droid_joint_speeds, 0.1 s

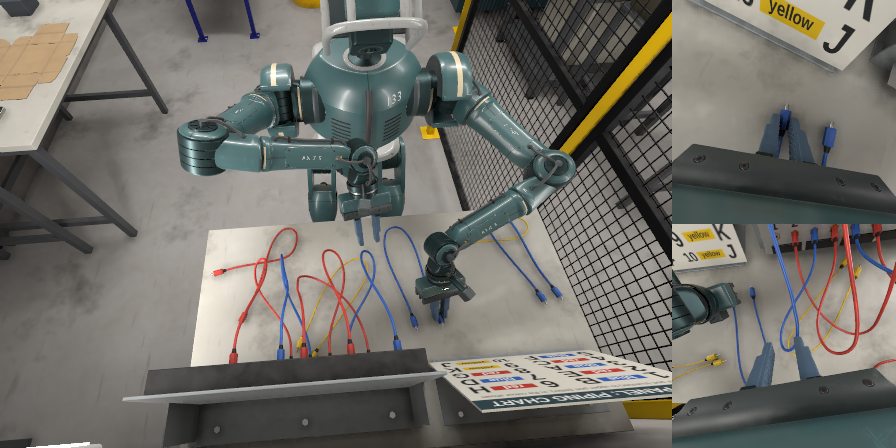R joints 117 22 -104 127 78 -75 98, 391 -21 176, 49 8 -87, 17 -99 0, 28. L joints 84 36 -102 101 50 -71 88, 547 155 17, 50 8 -86, 21 -98 2, 14. Torso joints 380. Base. Camera 750 -108 887, -49 1 -87, 7 100 -2

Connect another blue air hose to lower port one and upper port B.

[0.13, -0.22, 0.21, 0.00, 0.33, -0.12, 0.16, 0.74, 0.15, 0.13, 0.12, 0.20, 0.13, -0.15, -0.01, 1.00, 0.015, 0.000, 0.000, 0.00]
